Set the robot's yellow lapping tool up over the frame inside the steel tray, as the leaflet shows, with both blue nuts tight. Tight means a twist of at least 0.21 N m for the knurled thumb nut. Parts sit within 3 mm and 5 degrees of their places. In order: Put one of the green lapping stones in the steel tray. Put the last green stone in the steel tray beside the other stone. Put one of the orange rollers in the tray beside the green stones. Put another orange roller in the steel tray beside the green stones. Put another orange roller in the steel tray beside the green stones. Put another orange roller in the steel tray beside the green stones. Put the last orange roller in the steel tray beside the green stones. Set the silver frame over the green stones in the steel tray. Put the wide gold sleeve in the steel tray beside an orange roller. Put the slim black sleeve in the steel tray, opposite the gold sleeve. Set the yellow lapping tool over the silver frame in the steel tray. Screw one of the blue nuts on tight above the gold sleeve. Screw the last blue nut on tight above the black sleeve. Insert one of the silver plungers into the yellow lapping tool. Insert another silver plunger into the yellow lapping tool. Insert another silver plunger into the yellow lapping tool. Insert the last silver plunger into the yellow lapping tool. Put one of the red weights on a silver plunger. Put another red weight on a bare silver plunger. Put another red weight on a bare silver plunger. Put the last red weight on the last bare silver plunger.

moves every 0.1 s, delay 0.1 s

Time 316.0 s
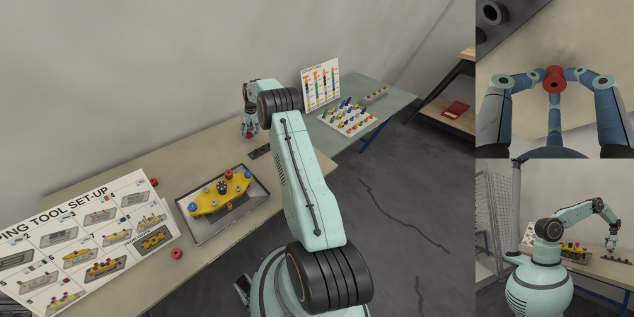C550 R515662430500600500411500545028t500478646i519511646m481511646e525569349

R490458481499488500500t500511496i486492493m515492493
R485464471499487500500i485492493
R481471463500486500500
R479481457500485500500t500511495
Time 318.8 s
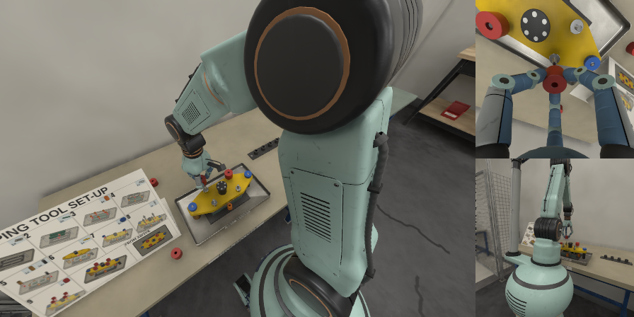C550 R466634336500600500421500439027t500479646i519511646m481511646e516516290

R500501500
R503505499500500499500
R505509499500500498500
R504510499
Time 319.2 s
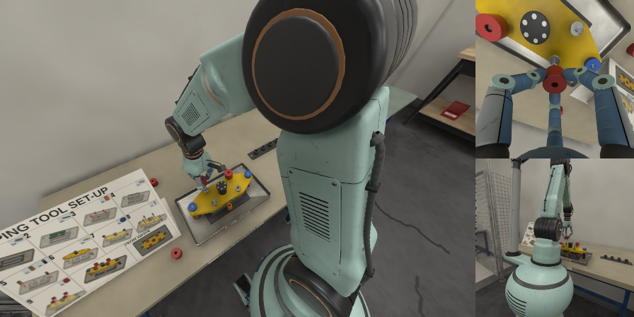C550 R467635336501600500421501439027t500479646i519511646m481511646e516516290

R502509499
R501507499
R500505500
R500504500
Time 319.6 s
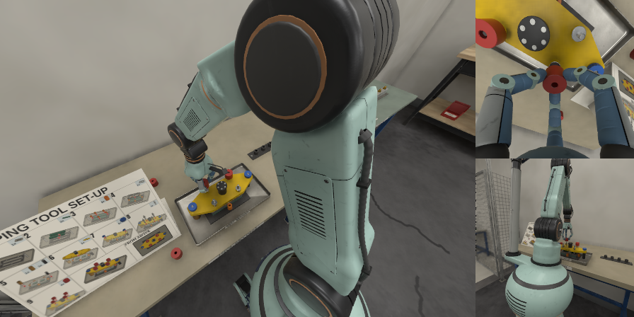C550 R468639336502600500421501439027t500479646i519511646m481511646e514517292

R500504500
R500504500
R500506500
R500508500
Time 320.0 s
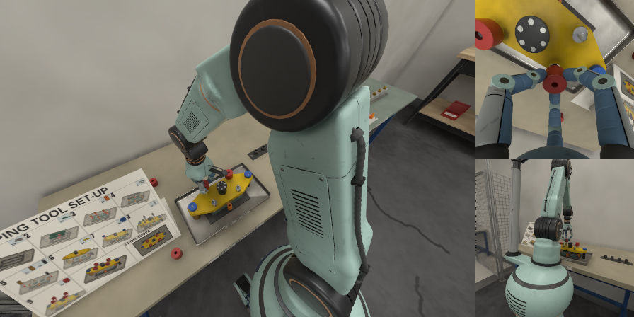C550 R468641336502600500421501439027t500479646i519511646m481511646e513518293

R500509500
R501507500
R501505500
R500502500
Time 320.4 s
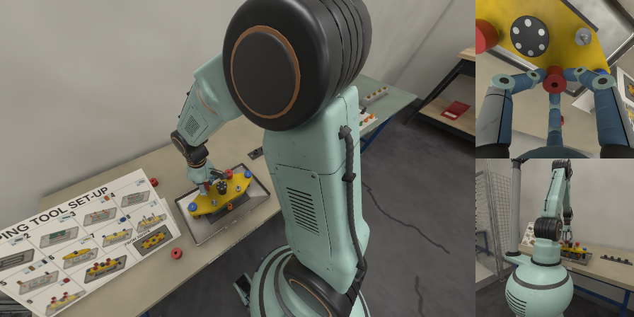C550 R468645336502600500421501439027t500479646i519511646m481511646e511519294

hold
hold
Rt500508497i489494495m512494494
Rt500503499i496498498m504498498
Rt500499500i501501500m499500500
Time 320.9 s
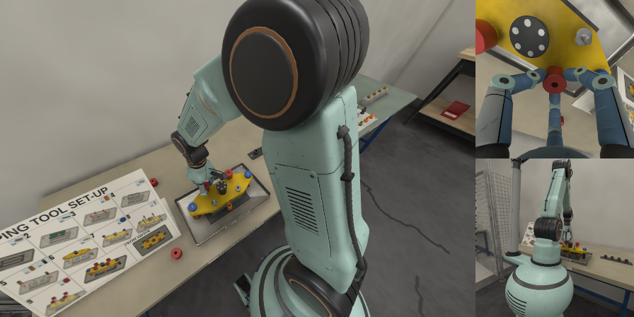C550 R468645336501600500421501439027t500479646i519511646m481511646e511520295

Rt500497500i503502500m497502500
Rt500495500i504502500m496502500
Rt500492500i507504500m493504500
hold
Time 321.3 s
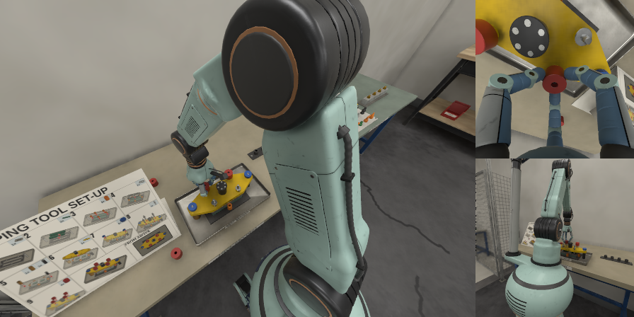C550 R468645336501600500421501439033t500475646i521512646m479512646e511519295

Ri504502501
hold
Rm500500501
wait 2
R500491500t500497501i502502500m497501500
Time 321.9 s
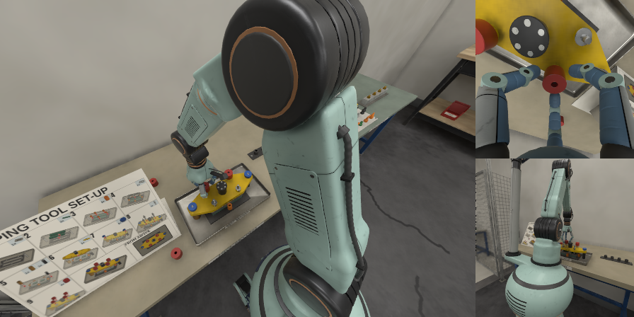C550 R468645336501600500421501439047t500469646i527515647m473516647e511520295

R499481498
R495479488500498500500
R489482476499495500500t500499500m499501500
R484488464499492500500
